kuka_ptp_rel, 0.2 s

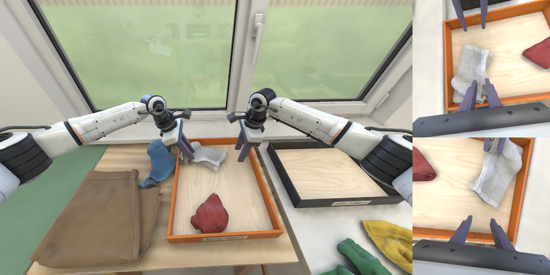R joints 77 26 -78 70 -102 84 -50, 585 -141 64, 8 11 -99, 100 4 8, 54. L joints 78 26 -83 70 -87 70 -47, 578 64 67, 6 -38 -92, -100 -4 -5, 24. Torso joints 293. Base. Head 0 41. Camera 154 0 530, 75 0 -66, 0 -100 0

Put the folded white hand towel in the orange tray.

R: PTP_REL {A1 1.10, A2 -0.14, A3 1.54, A4 -0.91, A5 2.21, A6 1.10, A7 -1.14}
R: GRIP(50.7)
L: PTP_REL {A1 3.93, A2 -2.41, A3 -1.00, A4 -1.22, A5 -1.03, A6 4.45, A7 2.94}
L: GRIP(26.9)
